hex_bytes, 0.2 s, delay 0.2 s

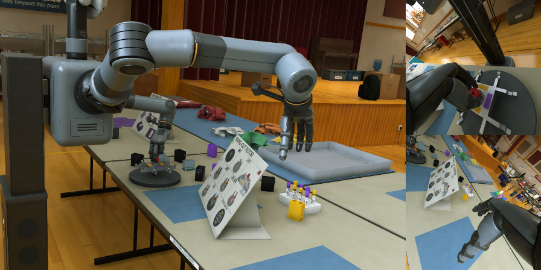R 237 243 948, 0 100 0, 44 1 90, 96, tips 17 -13 122, 29 106 123, 6 107 125, -18 107 121. L -179 520 1715, -1 100 -1, 19 1 98, 23, tips 17 -27 123, 25 -65 125, 6 -67 125, -14 -43 56. Base. Camera 1425, 2 23 97, 100 -8 0

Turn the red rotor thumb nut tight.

8008008008008008000008008008008008008008008008008008008008068098047FD80F95FEA08017D87F28008008008008117F0800800800800800800
